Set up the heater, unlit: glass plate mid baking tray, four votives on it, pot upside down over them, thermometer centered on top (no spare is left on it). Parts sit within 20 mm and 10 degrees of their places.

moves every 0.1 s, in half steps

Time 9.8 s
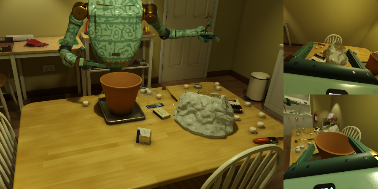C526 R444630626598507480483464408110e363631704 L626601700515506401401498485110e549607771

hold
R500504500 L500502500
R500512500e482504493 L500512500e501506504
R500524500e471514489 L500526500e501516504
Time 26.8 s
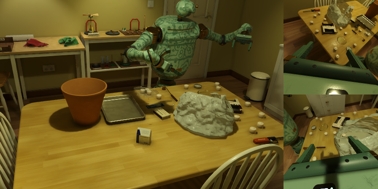C526 R557632619574553541549500413110e485617660 L696622733465557426410500543110e688627828

B497521510
B497516507
B498510504
B499505502
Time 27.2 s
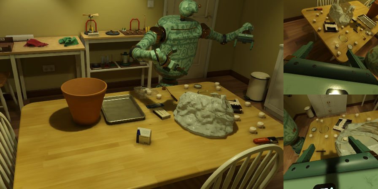C526 R565632623573553543551500414110e494617663 L701621739466557426409500542110e693627835

hold
hold
hold
hold
hold
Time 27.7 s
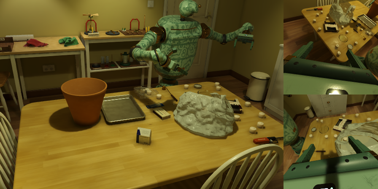C526 R565632623573553543551500414110e494617663 L701621739466558426409500542110e693627835

hold
R507508515503506506460
R514518534507512513460
R522528553512518518460
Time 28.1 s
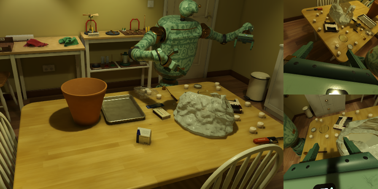C526 R567635627572556540545506411070e492619665 L701621739466558426409500542110e693627835

R527534566514522522460
R530538572515524526460
R531540569515524526478
R533542567517524525500
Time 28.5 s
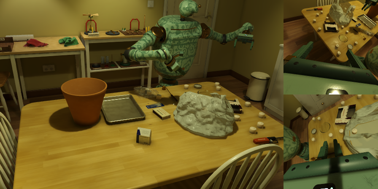C526 R573643640568564535529520407019e485622670 L701621739466558426409500542110e693627835

R535544565517524525500
R538544560517524527500
R541546553515524528500
R542546549515524526500
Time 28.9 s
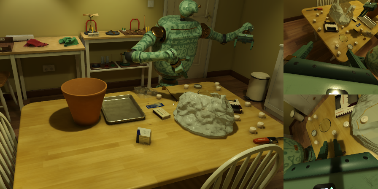C526 R582654654559574532504537407019e486626671 L701621739466558426409500542110e693627835

R545548546515526526500
R549550542517526525500
R550552537517524525500
R553552533515524526500
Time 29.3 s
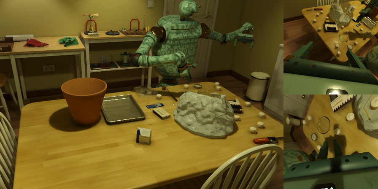C526 R593665663550581531480546413019e495632668 L701621739466558426409500542110e693627835

R556554528515526528500
R557556524515526528500
R559556522515524526500
R561556521515524526500
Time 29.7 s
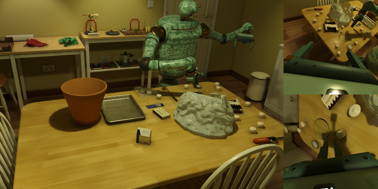C526 R605677668539586533456549425019e511638665 L701621739466558426409500542110e693627835

R561558519515524524500
R551560521512518518500
R541560521507512513500
R526550518
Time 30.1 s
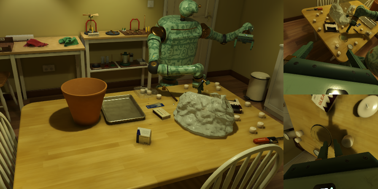C526 R615690672531588535441547434019e526644666 L701622739466558426409500542110e693627835

R512536512500502502500
R505518507
hold
hold
hold
